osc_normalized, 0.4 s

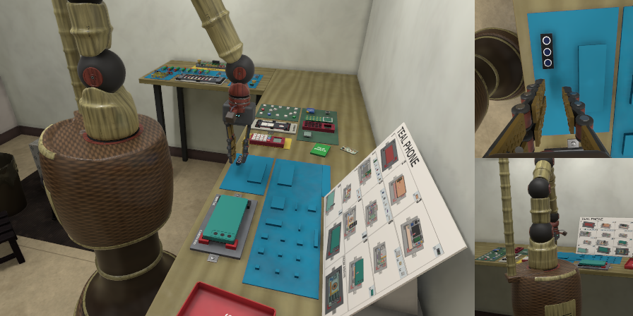R 369 -213 58, 0 -1 -100, 73 -69 0, 24. Camera -65 -991 577, 42 75 -51, 88 -48 2

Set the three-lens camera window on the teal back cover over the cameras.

[0.163, 0.240, -0.083, 0.000, 0.000, 0.000, 0.64]
